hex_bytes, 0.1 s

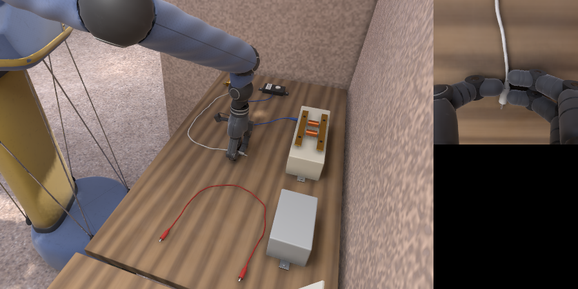R 79 710 813, 1 100 0, 39 -1 92, 4, tips 0 -15 153, 15 12 154, -15 12 155. Camera 707, 1 63 77, 100 -1 0

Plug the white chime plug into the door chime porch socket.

8018057F0800800800FFF80080C80A8007F48048007F1807
